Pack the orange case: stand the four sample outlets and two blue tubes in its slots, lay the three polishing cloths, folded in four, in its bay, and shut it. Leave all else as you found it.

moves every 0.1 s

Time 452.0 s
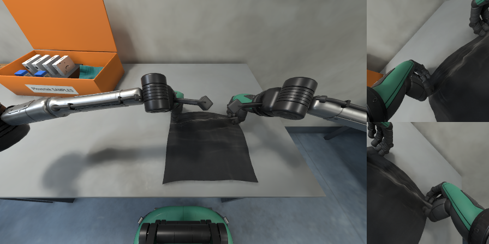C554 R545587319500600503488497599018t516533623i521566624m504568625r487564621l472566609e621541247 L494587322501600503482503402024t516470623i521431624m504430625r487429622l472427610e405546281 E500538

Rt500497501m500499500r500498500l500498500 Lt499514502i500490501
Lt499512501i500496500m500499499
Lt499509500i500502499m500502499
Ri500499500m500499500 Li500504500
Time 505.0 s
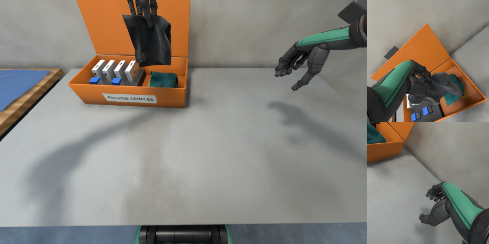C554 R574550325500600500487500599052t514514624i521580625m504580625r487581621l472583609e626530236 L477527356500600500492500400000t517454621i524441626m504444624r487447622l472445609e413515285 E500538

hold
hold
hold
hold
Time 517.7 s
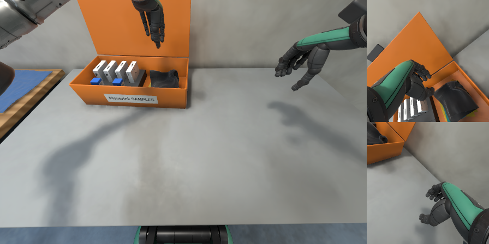C554 R574550325500600500487500599052t514514624i521580625m504580625r487581621l472583609e625530236 L479542369501600507492507401026t514474625i521433625m504432625r487432622l472430609e416522288 E500538

L494477500508501499500
L494478500508501500500t500502500i500499500m500499500r500499500l500498500e491492495
L494478501508500500500t500501500i500499500l500499500
L494478502508500500500t500501500i500499500m500499500l500499500
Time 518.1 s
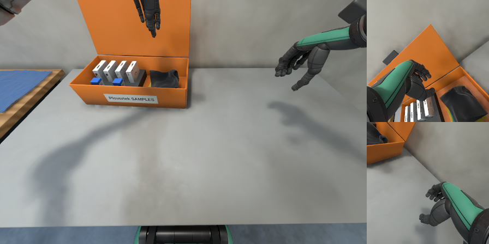C554 R574550325500600500487500599052t514514624i521580625m504580625r487581621l472583609e625530236 L477533370501598518492518402029t515475625i521432625m504431625r487431622l472429609e412520286 E500538

L494479503508500499500i500499500r500499500
L492480504508500499500t500501500i500499500m500499500
L491480505508500499500l500499500
L492481506508500499500i500499500r500499500
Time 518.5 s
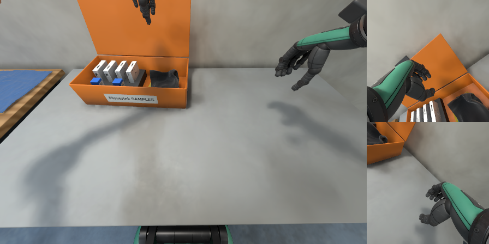C554 R574550325500600500487500599052t514514624i521580625m504580625r487581621l472583609e625530236 L474524372502596529492529405031t515476625i521430625m504430625r487430622l472428609e409519284 E500538

L491481507508500500500
L490482508509500500500t500501500m500499500
L490482508509500499500
L490483508508500499500l500499500
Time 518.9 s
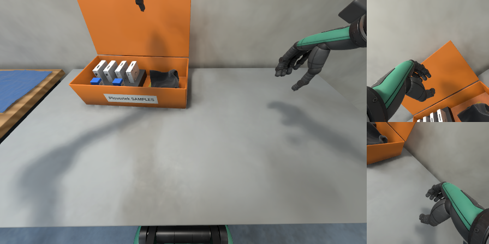C554 R573550325500600500487500599052t514514624i521580625m504580625r487581621l472583609e625530236 L470517375503591540492540409032t515476624i521430625m504429625r487429622l472428609e407518283 E500538

L490483509508500499500e495495496
L490483510509500500500t500501500i500499500r500499500e495496496
L490483510509500500500
L491485510509500499500
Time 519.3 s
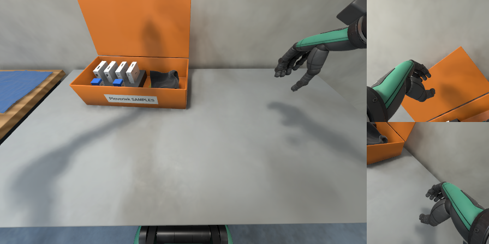C554 R573550325500600500487500599052t514514624i521580625m504580625r487581621l472583609e625530236 L466510380504586551493551414033t515477624i521429625m504429625r487428622l472427609e405518282 E500538

L491487512508500499500
L491490514507500499500
L492491516506500500500
L492493518505500500500
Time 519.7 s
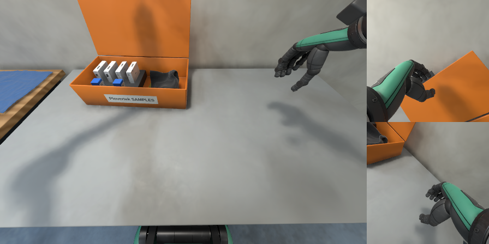C554 R574550325500600500487500599052t514514624i521580625m504580625r487581621l472583609e625530236 L463506385505581558493558419033t515477624i521429625m504429625r487428622l472427609e405518282 E500538

L493495519505500500500
L493496520505500500500
L494496518505500500500
L494496515505500499500
